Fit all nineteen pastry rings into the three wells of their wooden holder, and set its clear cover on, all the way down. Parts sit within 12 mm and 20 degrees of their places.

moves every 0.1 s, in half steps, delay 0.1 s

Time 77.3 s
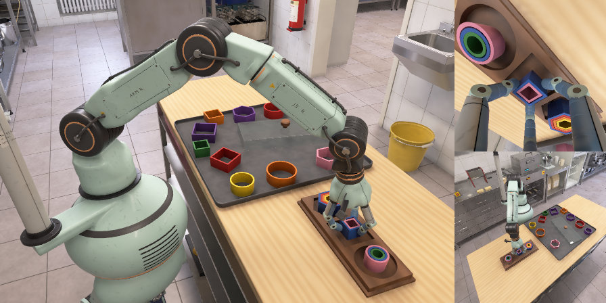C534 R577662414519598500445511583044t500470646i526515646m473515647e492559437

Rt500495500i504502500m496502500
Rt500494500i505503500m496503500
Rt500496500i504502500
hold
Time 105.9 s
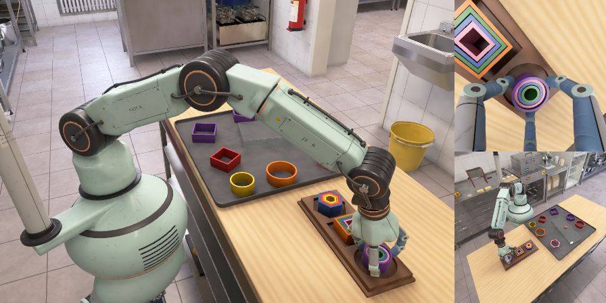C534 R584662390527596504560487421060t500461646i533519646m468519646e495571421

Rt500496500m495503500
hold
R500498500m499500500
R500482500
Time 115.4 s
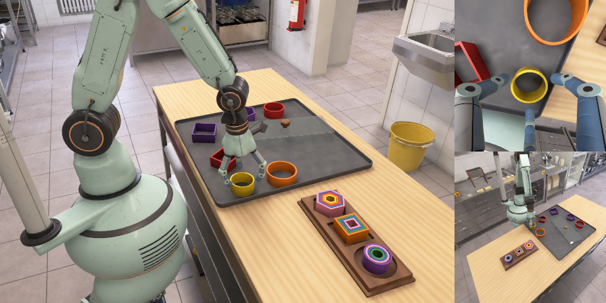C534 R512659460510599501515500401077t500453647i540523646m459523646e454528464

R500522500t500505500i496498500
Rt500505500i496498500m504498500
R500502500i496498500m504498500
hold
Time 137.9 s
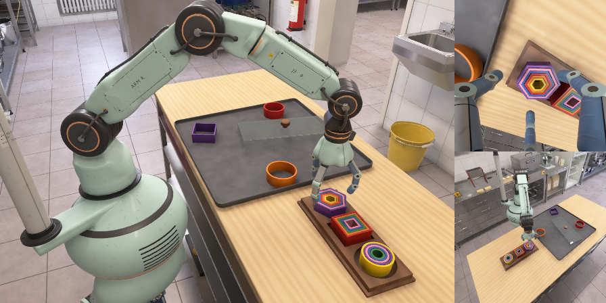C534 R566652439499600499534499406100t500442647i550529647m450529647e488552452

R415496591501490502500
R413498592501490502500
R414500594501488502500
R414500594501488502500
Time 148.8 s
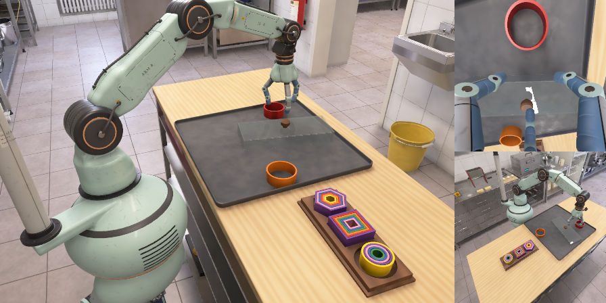C534 R550647551504600497593495463087t500448646i544526647m455526647e478565505

R484542587502498499500
R488538563
R492528541
R497516521
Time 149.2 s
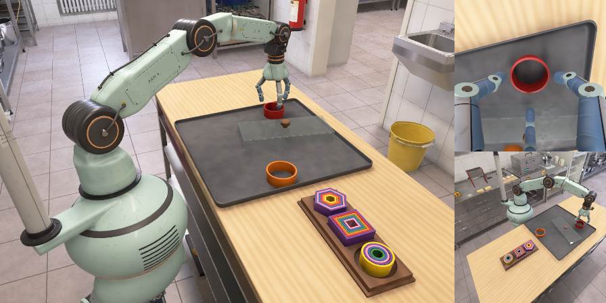C534 R546654570505600497593495464087t500448646i544526647m455526647e479580515

hold
hold
hold
hold
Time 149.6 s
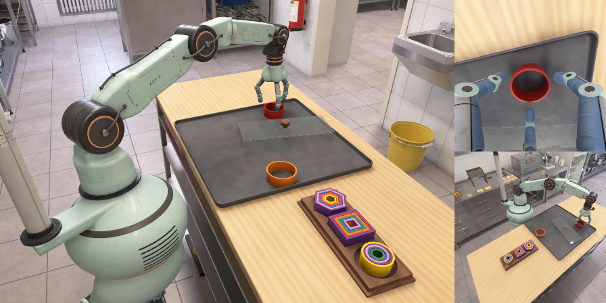C534 R546656573505600498593495464087t500448646i544526647m455526647e479583517

R502506496
R505512493
R503520495
R500526497t500505500i496498500m504498500
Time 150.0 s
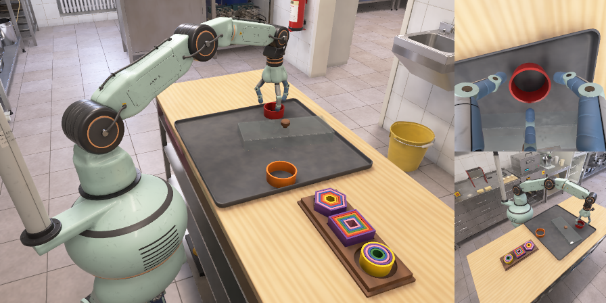C534 R546658572505600498593495464087t500448646i544526647m455526647e479583517

R500524500
R500518500t500505500i496498500m504498500
R500510500t500505500i496497500m504498500
Rt500501500i499499500m501499500
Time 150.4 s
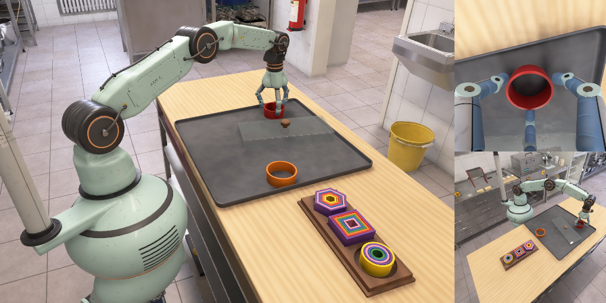C534 R546662572505600498593495464080t500452646i541524647m458524647e480584517

Rt500505500i492495499m508495499
Rt500511498i486492497m514491497
R500498500t500514498i482490496m518490496
R500480500t500514497
R500456500
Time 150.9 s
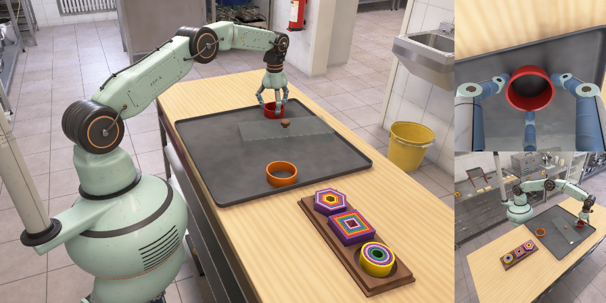C534 R546662572505600498593495464074t500455647i539523647m461523646e480584517

R502430493
R506414476
R515422440
R521440404
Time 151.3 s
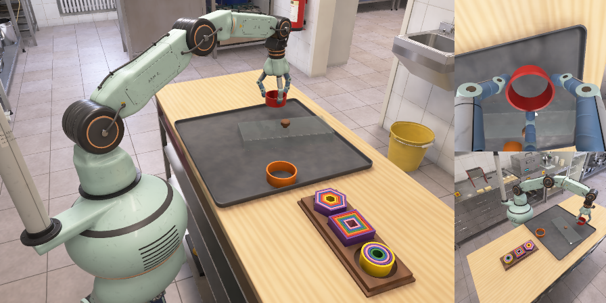C534 R547649570505600498593495464074t500455646i539523647m461523646e479578515

R525466381
R526486376
R529496373
R527498375
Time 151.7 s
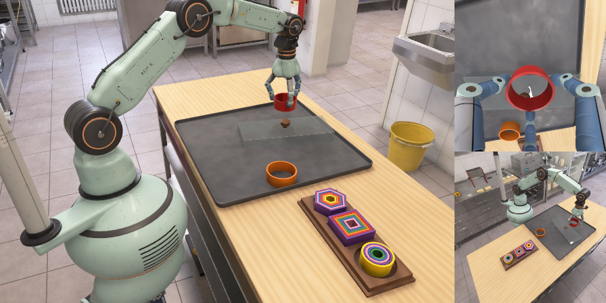C534 R552641546505600499593495464074t500456646i539523647m461523646e477561502

R527500375
R527500375
R527498372
R527498372
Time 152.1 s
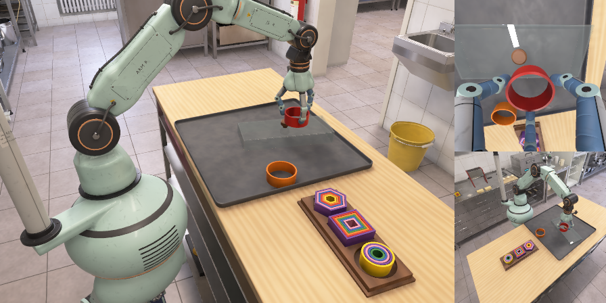C534 R559641515505600499593495464074t500456646i539523647m461523646e478552489

R527500375
R527500375
R529500373
R527500375
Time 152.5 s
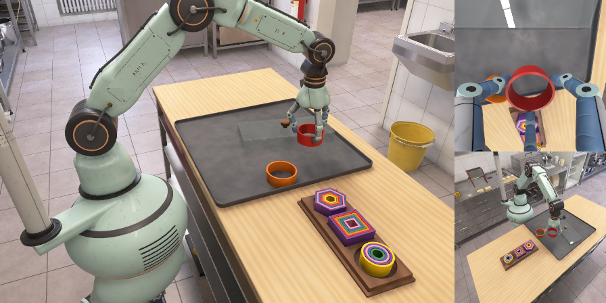C534 R564641487505600499593495464074t500456646i539523647m461523646e481549476

R527500372
R527500372
R527500375
R527502375
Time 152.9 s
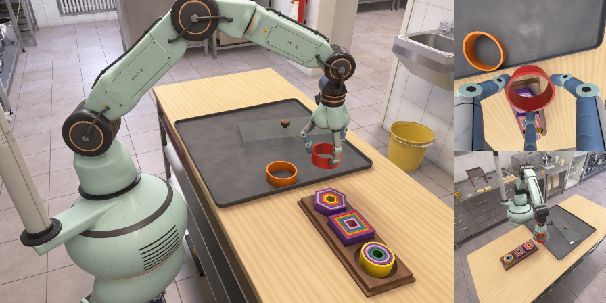C534 R569641462504600498593495464074t500456646i539523647m461523646e485550463

R529500373i484489496m516489496
R529502373
R529506373
R527512375
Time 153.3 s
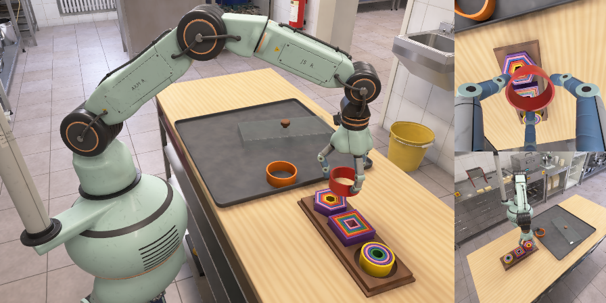C534 R576641431504600498593496464074t500455646i539522646m461522646e491556448

R526518376
R525524379
R523528391
R520530409
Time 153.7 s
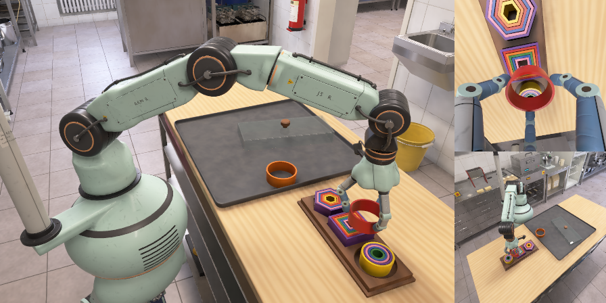C534 R581644407504600498593496464074t500455646i539522646m461522646e497568433

R515524432
R511516454
R506508476
hold
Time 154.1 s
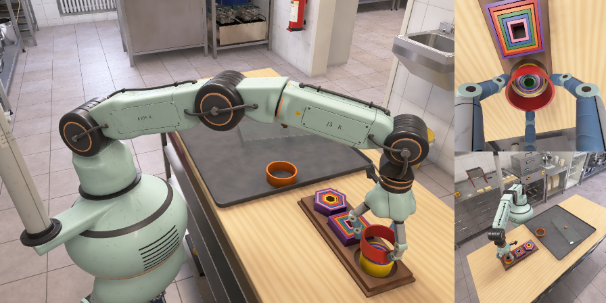C534 R584650390504600498593496463074t500455646i539522646m461522646e501583423

hold
hold
hold
R499506498501500502500
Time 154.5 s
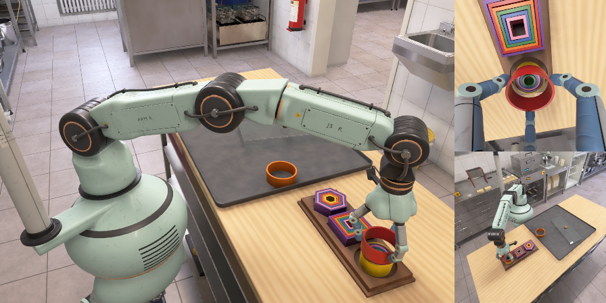C534 R584650390504600498593495463074t500455646i539522646m461522646e501584423

R499512498
R500520497
R500522500
R501524502
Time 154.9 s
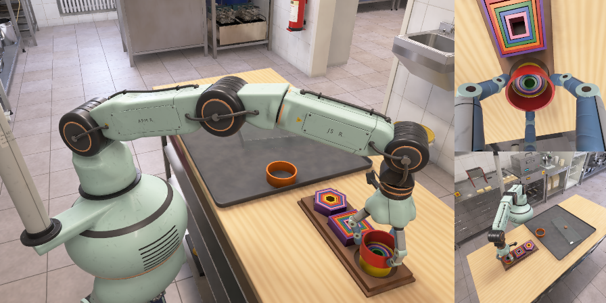C534 R584653390503600498593496463074t500455646i539522646m461522646e502586422

R500526503
R498530501
R500528500t500510499i488492498m512492498
R500520500t500503500i496497500m504497500
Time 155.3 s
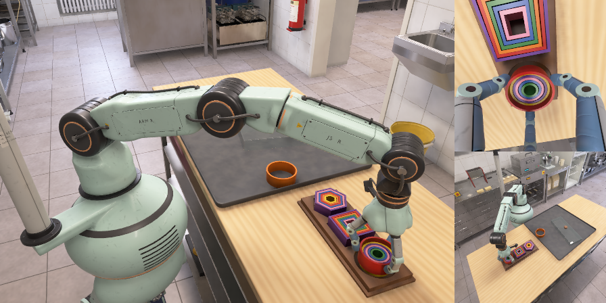C534 R584658390504600498593496463074t500455646i539522646m461522646e502587422

R500510500t500499500i501501500m499501500
Rt500497500i503502500m497502500
R500502500t500496500i504503500m496503500
Rt500495500i505503500m496503500
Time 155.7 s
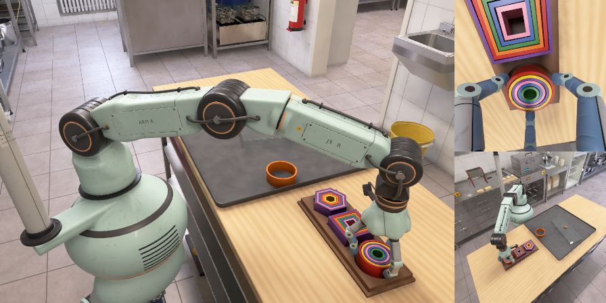C534 R584661390504600498593496464079t500452647i541524647m459524646e502587422

Rt500497500i503502500m497502500
R500496500
R500478500
R498458504t500494500i505503500m495502500
